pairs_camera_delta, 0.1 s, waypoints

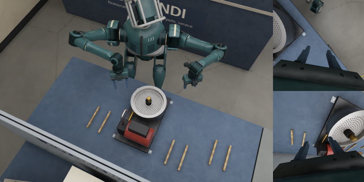R -99 -32 1516, 9 75 65, 99 -13 1, 66. L 342 -33 1493, 4 47 88, 98 -20 6, 55. Base. Camera 1509, -4 -48 -88

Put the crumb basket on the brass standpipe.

R: position x=-85 y=-24 z=+17 rotation rx=+0.5 ry=+1.3 rz=+3.3 | L: position x=+1 y=+0 z=+1 rotation rx=+0.0 ry=+0.0 rz=+0.0 | base forward=+0 left=+0 turn_left=+0.0
